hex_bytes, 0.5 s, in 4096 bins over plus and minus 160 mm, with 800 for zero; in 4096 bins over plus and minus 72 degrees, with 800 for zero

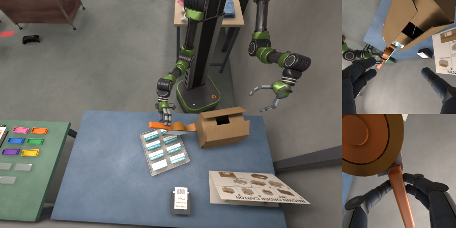R -51 820 314, 16 0 -99, 46 -89 7, 16, tips 0 -18 145, 12 14 146, -12 17 146. L 433 718 399, -75 61 -25, 49 26 -83, 81, tips 0 50 145, 12 -49 147, -12 -48 146. Base. Camera 1910, -2 91 42, 100 3 0

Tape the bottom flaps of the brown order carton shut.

90D5F8803800800800FDD8008008008008008008008008009B989896C8008008005AC800800800800800800800800800800800800
